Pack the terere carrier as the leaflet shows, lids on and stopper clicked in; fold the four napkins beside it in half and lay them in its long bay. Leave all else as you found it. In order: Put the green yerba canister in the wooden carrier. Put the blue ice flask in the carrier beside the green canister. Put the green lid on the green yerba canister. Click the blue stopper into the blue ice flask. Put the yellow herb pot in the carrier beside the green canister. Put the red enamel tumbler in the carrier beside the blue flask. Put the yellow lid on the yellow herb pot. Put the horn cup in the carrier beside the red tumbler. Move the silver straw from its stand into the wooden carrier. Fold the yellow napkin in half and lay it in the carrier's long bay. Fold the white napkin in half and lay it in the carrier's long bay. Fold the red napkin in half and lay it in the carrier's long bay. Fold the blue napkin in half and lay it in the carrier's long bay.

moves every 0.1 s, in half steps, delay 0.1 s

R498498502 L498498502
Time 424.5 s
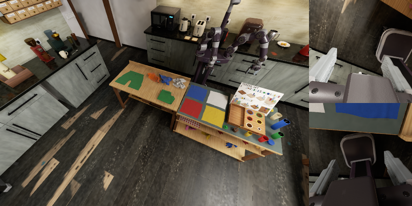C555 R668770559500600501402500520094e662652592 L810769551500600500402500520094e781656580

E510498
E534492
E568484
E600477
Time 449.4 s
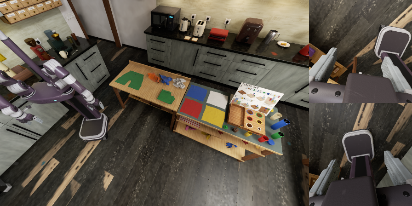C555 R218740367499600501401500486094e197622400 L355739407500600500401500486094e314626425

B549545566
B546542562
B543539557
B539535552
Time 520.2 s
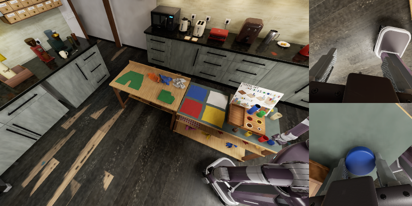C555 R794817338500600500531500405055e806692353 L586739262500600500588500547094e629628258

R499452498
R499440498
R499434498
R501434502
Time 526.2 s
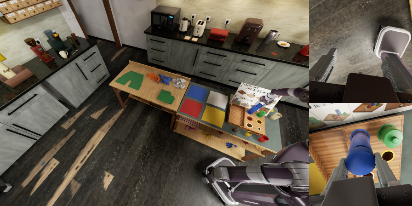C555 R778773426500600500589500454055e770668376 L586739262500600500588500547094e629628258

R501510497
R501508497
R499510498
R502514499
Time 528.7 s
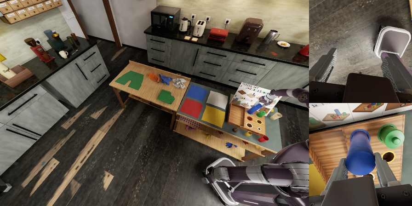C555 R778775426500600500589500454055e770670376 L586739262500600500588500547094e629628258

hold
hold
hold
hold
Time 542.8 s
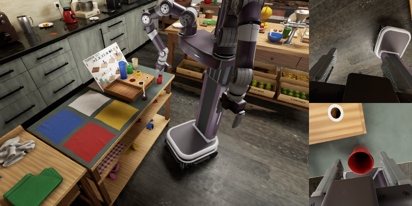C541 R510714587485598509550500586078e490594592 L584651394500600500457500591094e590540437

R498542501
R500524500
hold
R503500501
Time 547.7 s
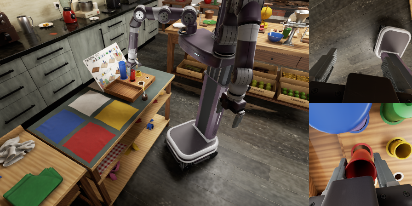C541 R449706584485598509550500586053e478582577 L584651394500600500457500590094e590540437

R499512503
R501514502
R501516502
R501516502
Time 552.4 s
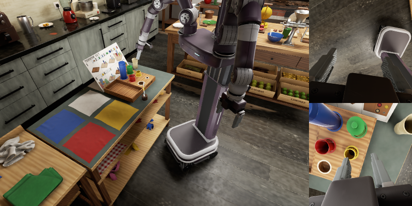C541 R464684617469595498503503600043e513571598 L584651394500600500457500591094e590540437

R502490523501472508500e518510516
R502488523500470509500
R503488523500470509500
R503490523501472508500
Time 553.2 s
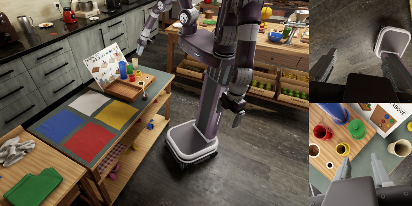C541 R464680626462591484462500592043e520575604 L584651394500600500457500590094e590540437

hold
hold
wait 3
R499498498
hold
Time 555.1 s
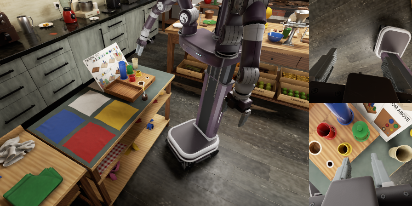C541 R463679625463591481455500589043e521575606 L591652396501600500454500589094e600540442

B449481564
B444480571
B440478575
B439477578
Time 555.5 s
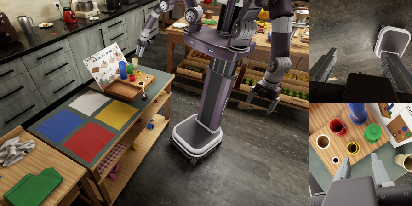C541 R465679616467591474439500579043e524575608 L635651417500600500438500578094e631540461

B440477577
B442478573
B446480567
B453483559
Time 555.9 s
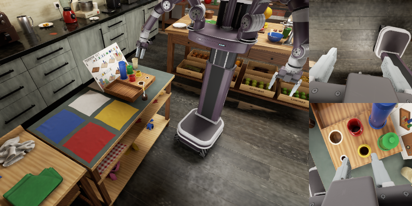C541 R467679606473591467423500563043e527576611 L678651450500600500422500562094e664540491

B461487549
B470490538
B481493525
B491497511
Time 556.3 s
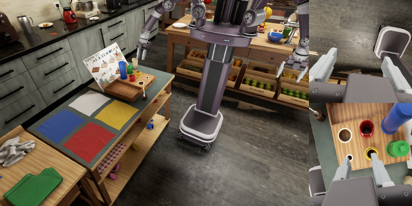C541 R470679600479591463414500551043e528576613 L702651478500600500413500550094e682540516

B492498502
B484496499
B471493499
B459490500
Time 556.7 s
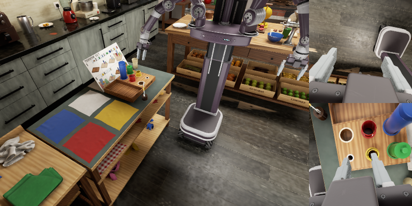C541 R471679600480591464413500549043e529576616 L704652482501600501412500548094e685540522

B449487500
B442486500
B438485500
B438484500
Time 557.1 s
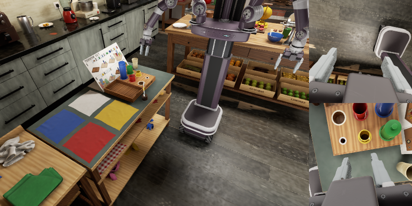C541 R477679622479591463413500549043e535575637 L711651504500600500412500548094e690540543

B440485500
B445486500
B452488500
B462490500
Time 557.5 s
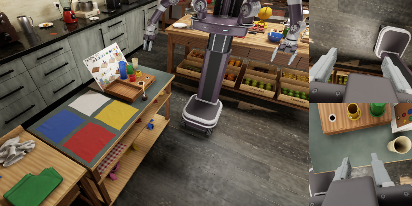C541 R484679647479591463413500549043e541576662 L717651529500600500412500548094e697540567

B473494500
R498500491502500500500 B486497500
B496495500
B501486500
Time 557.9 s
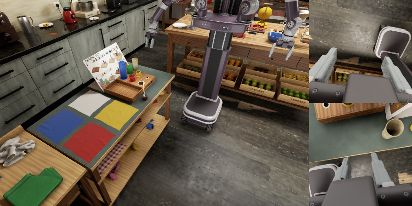C541 R487679660479590463413500549043e545576674 L721651542500600500412500548094e700541579

B501473500
B501461499
B500450499
B500443500
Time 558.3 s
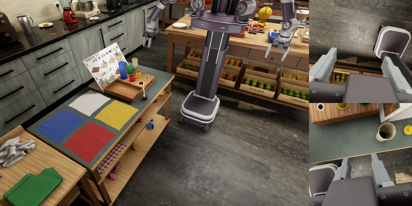C541 R479679663479591464413499549043e536576679 L712652545500600501412500548094e691540584

B500438500
B500437500
B500437500
B500441500
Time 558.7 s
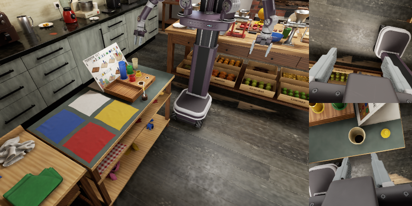C541 R455679677479591463413500549043e514575691 L689651558500600500413500548094e669540597

B500448500
B500458500
B500469499
B500482499
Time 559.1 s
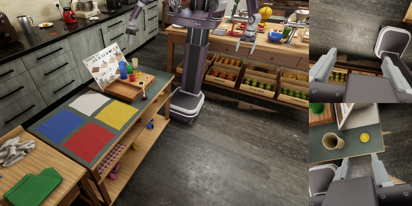C541 R435680688480591463413500549043e494575702 L669651570501600500413501548094e650540607

hold
hold
hold
hold
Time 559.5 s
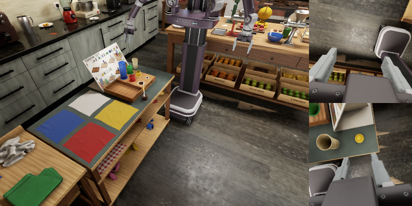C541 R432679690479591464413500550043e491575704 L666652571500600500413500548094e646541609

hold
hold
hold
hold
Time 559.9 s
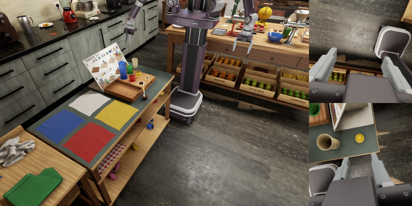C541 R432679690479591463413500550043e490575705 L665651571500600500413500549094e646540610

hold
hold
R497514495502500498500
R494532489505500497500
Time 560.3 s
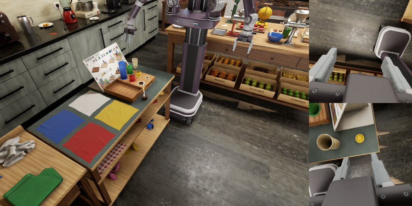C541 R432679690479591464413500550043e490575704 L666651571500600500413500549094e646540610

R492550480507500495500
R487560473511500494500
R488568471511500494500
R488570471511500494500
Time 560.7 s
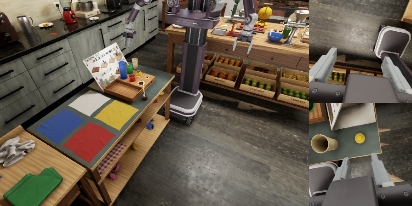C541 R430689686483593468413501549043e485582701 L666651571500600500413500549094e646540610

R488568471511500494500
R488568471513500497500
R489566473511502496500
R489564475509502496500
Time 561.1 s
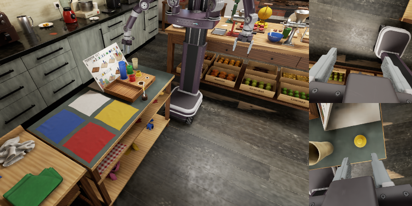C541 R427704680488596477413501549043e479595695 L666651571500600500413500549094e646540610

R490556479507500497500
R493548486
R494544489502500502500
R496542491
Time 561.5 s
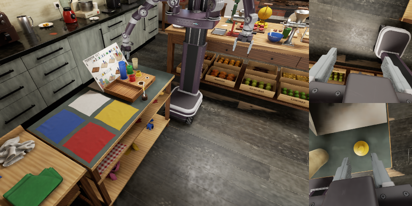C541 R425717675491598481413501549043e476608690 L665651571500600500413500549094e646540610

R496540491
R496540491
R495532493
R495522497
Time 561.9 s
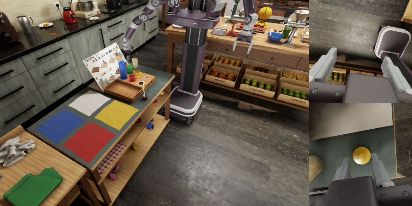C541 R424726673490598482413500549043e477619689 L666651571500600500413500549094e646540610

R498510500
hold
hold
hold
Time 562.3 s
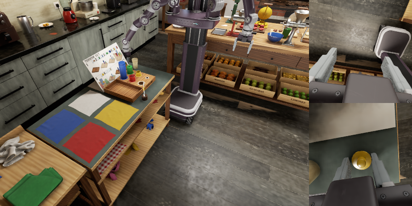C541 R424729672490598482413500549043e478623689 L666651571500600500413500549094e646540610

hold
R500500502
hold
hold
R502498502
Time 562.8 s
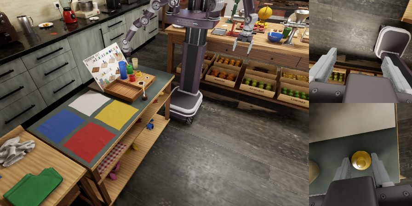C541 R423729672489598482413500549043e478624689 L666651571500600500413500549094e646540610

hold
hold
R500498500
R498498500500500500460
R498498500500500500460
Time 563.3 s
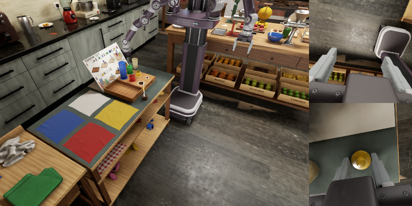C541 R423729672489598482413500549043e478624689 L666651571500600500413500549094e646540610

R500498500500500500466
hold
hold
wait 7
R503486503
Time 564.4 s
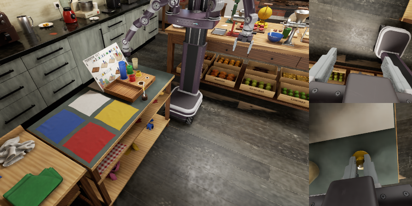C541 R423729672489598482413500549016e478624689 L666651571500600500413500549094e646540610

R505470505
R503448507
R505436507
R505430507
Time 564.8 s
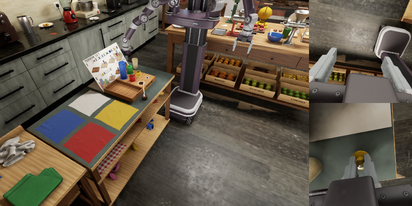C541 R424724673489598482413499549016e477617689 L665651571500600500413500549094e646540610

R505430507
R507430508500500498500
R509432506
R517442495
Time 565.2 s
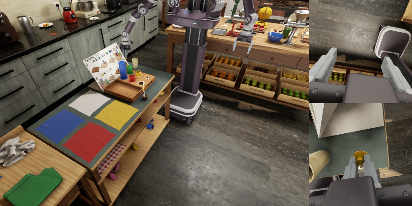C541 R425710674489598482413499549016e476601690 L666651571500600500413500549094e646540610

R530454482
R546470467
R556480457
R563486452
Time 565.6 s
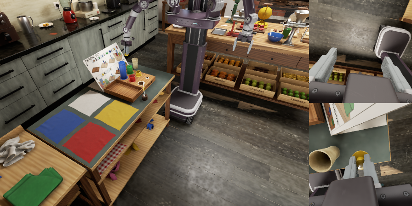C541 R430700671489598482413499550016e478589687 L666651571500600500413500549094e646540610

R563486452
R563486452
R561488452
R556492447
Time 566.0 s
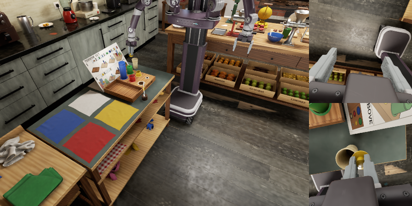C541 R443697661489598482413499550016e485582681 L666651571500600500413500549094e646540610

R547496441
R538500435
R531504429
R528506426
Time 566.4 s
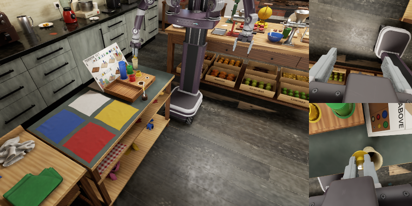C541 R454697648489598483413499550016e489579672 L666651571500600500413500549094e646540610

R526506426
R524506425
R526506426
R524506427
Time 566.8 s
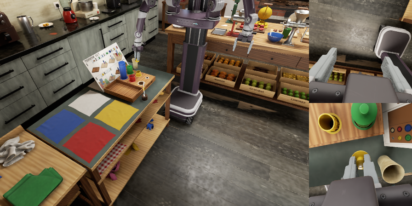C541 R459699632489598483413499550016e491580660 L666651571500600500413500549094e646540610

R519508428
R512512435
R502516441
R497518448
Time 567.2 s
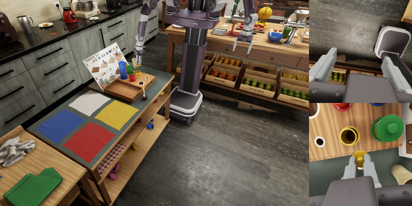C541 R464701617489598483413499549016e493583649 L666652571500600500413500549094e646540610

R494520452
R492516460
R494510472
R497504487
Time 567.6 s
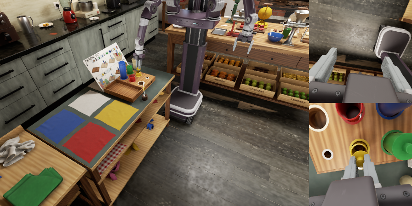C541 R463705607490598483413499549016e494589644 L666652571500600500413500549094e646540610

hold
hold
hold
hold
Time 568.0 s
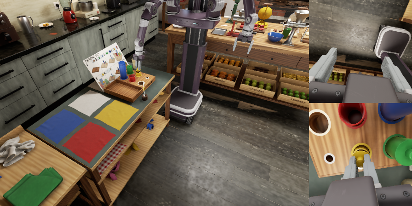C541 R462706605489598482413499549016e494591643 L666651571500600500413500549094e646540610

hold
R498500502
hold
R500498502
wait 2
R502502502
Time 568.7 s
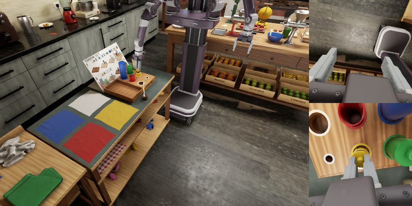C541 R462706605489598482413499549016e494591643 L666651571500600500413500549094e646540610

R502506502
R500510502
R500510502
R500510502
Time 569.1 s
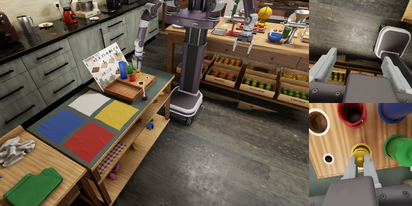C541 R462708605489598482413500549016e494592643 L666652571500600500413500549094e646540610

R500508502
R500506502
R502508502
R502508502
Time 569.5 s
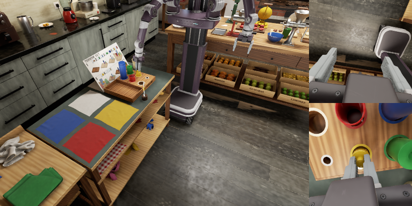C541 R462710605489598482413499549016e494595643 L666652571500600500413500549094e646540610

R500506502
R500508502
R500512502
R499516504
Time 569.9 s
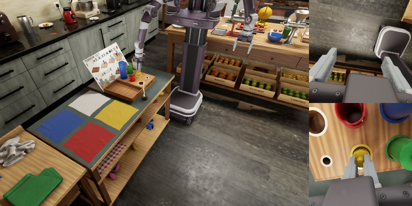C541 R462711605490598482413500549016e494596643 L666652571500600500413500549094e646540610

R499518504
R501520504
R501522504
hold
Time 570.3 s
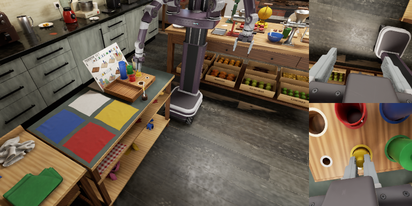C541 R462711605489598481413499549016e494597643 L666652571500600500413500549094e646540610

R501522504
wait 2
R501518504
R501512504
R501506504
R501502504
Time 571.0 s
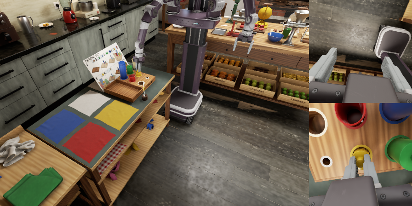C541 R462711605489598481413499549016e494596643 L666652571500600500413500549094e646540610

R501496504
R501492504
hold
R502494502
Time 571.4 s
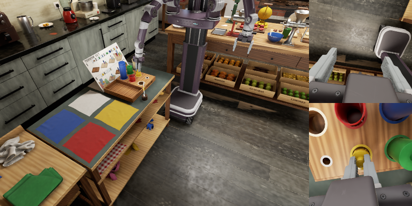C541 R462710605489598482413499549016e494595643 L666652571500600500413500549094e646540610

hold
hold
R500496502
R500494502
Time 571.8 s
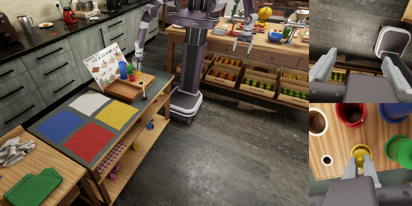C541 R462710605489598482413499549016e494595643 L666651571500600500413500549094e646540610

R500492502
R502492502
R502498502
R500504502
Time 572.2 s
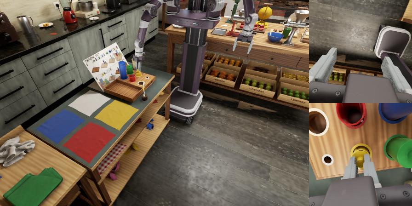C541 R462708605489598482413499549016e494593643 L666651571500600500413500549094e646540610

R500506502
R500506502
hold
R500502502
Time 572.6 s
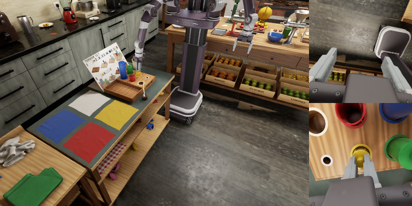C541 R462710605489598482413500549016e494595643 L666651571500600500413500549094e646540610

hold
R502500502
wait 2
R500500502
R500502502
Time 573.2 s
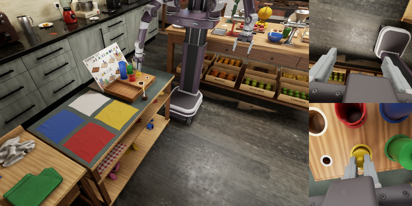C541 R462710605489598482413499549016e494595643 L666651571500600500413500549094e646540610

R500504502
hold
R501504504
hold
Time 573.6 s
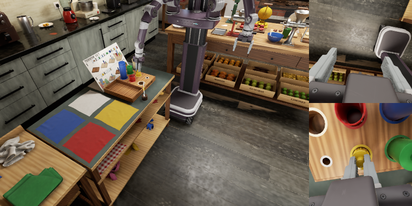C541 R462711605489598482413499549016e494596643 L666651571500600500413500549094e646540610

hold
R501506504
R501508504
R501512504
R501514504
R501518504
